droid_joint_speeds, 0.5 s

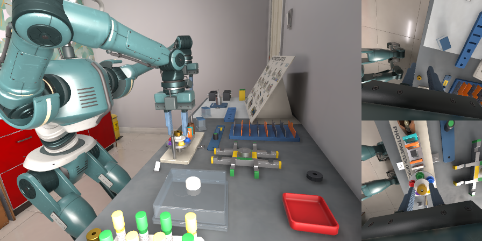R joints 123 19 -120 98 -59 70 155, 440 -61 79, 0 0 -100, 100 0 0, 36. L joints 124 68 -104 116 -71 101 -42, 372 303 147, -1 1 -100, 100 0 -1, 30. Torso joints 249. Base. Camera 643 -619 290, -31 91 -29, 95 30 -8

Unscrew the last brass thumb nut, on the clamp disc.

[0.00, 0.00, 0.00, 0.00, 0.00, 0.00, 0.00, 1.00, 0.00, 0.00, 0.00, 0.00, 0.00, 0.00, 0.00, 0.73, 0.000, 0.000, 0.000, 0.000]
